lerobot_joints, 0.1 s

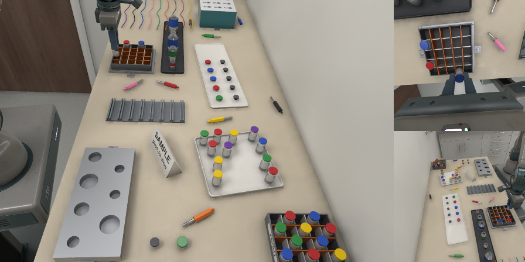R joints -47 27 9 101 -4 53 67, 359 409 84, -1 1 -100, -17 -99 -1, 20. Torso joints 477. Camera 404 -495 587, 20 66 -72, 97 -22 7
{"j1.pos": -46.6, "j2.pos": 26.9, "j3.pos": 9.0, "j4.pos": 100.6, "j5.pos": -4.4, "j6.pos": 52.8, "j7.pos": 67.2, "grip.pos": 18, "t1.pos": 476.6}

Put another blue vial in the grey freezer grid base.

{"j1.pos": -46.6, "j2.pos": 27.2, "j3.pos": 9.0, "j4.pos": 100.7, "j5.pos": -4.4, "j6.pos": 52.4, "j7.pos": 67.2, "grip.pos": 15, "t1.pos": 476.6}
